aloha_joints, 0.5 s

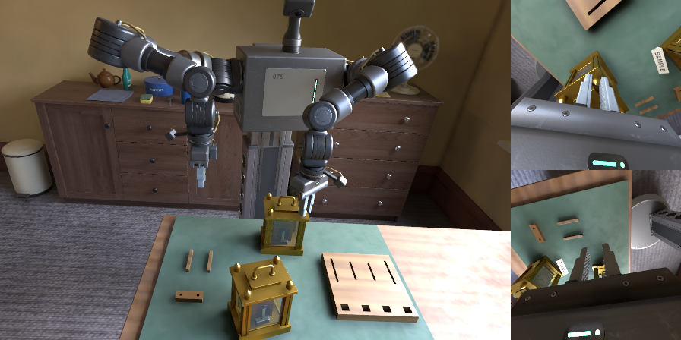R joints 127 53 -126 137 -71 11 89, 379 -340 238, 0 0 -100, -99 17 0, 23. L joints 112 -12 -122 90 -53 22 42, 481 -49 179, 0 0 -100, 50 -87 0, 15. Torso joints 751. Base. Camera 1220 -406 765, -84 22 -50, 22 97 7
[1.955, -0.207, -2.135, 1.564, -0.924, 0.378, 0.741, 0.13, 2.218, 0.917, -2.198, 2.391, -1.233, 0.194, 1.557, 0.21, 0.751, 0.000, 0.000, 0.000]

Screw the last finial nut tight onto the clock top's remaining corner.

[1.955, -0.211, -2.137, 1.560, -0.923, 0.380, -0.383, 0.00, 2.216, 0.917, -2.199, 2.391, -1.232, 0.192, 1.556, 0.21, 0.751, 0.000, 0.000, 0.000]
